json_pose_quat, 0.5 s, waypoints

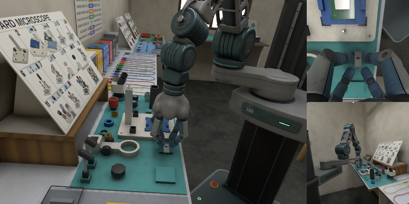R 444 -141 830, 1 -1 -100, -2 100 -1, 27, tips 0 -23 157, 23 0 157, 0 23 157, -23 0 157. Base. Camera 868 204 1215, -64 -63 -43, -72 69 7
{"arm": {"position": [0.444, -0.141, 0.830], "rotation": [0.003, -0.009, 1.000, -0.004], "gripper": 0.027, "thumb": [0.000, -0.023, 0.157], "index": [0.023, 0.000, 0.157], "middle": [0.000, 0.023, 0.157], "ring": [-0.023, 0.000, 0.157]}, "base": [0.000, 0.000, 0.000]}

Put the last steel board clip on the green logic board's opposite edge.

{"arm": {"position": [0.444, -0.141, 0.811], "rotation": [0.011, -0.009, 1.000, -0.024], "thumb": [0.000, -0.024, 0.157]}}
